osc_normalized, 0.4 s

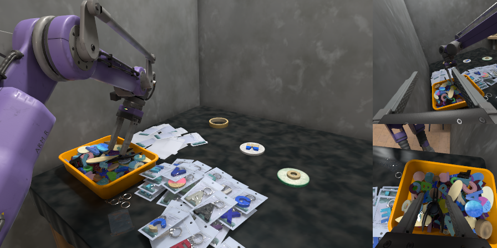R 521 -225 88, -40 39 -83, 70 71 0, 52. L 428 12 323, 66 -75 -8, -75 -63 -21, 80. Camera -191 -403 451, 92 -6 -38, -8 -100 -4

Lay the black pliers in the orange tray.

[0.102, -0.096, 0.420, 0.000, 0.000, 0.000, -1.00, 0.000, 0.000, 0.000, 0.000, 0.000, 0.000, -1.00]
